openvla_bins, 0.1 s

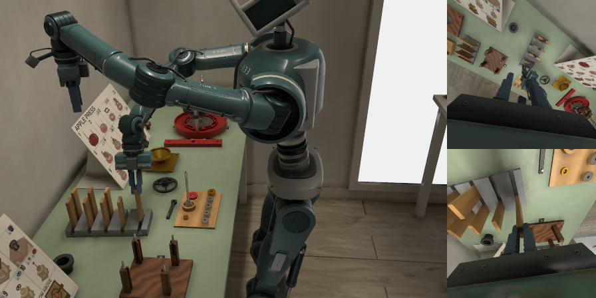R -276 130 1398, 3 98 22, 100 -3 -1, 9. L -388 -119 1174, 3 86 50, -22 -49 85, 34. Base. Camera 973, -4 -86 -51

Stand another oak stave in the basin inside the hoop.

130 113 140 127 117 122 0 128 128 128 128 128 128 79 128 128 128
